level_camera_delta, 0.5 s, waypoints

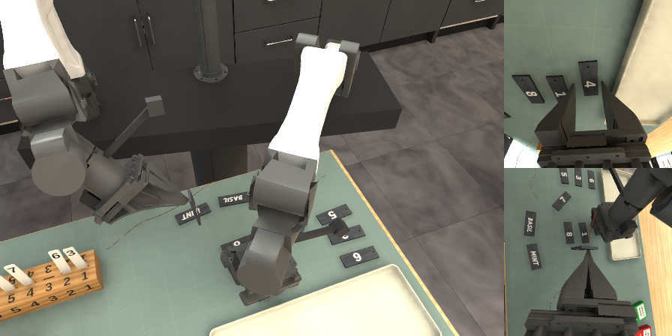R -112 492 362, 67 73 -14, 15 -31 -94, 0. L 33 646 299, -23 97 -11, 47 2 -88, 40. Camera 666, 0 76 65, 100 0 0

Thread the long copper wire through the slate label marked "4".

R500500500 L499506498498500500500
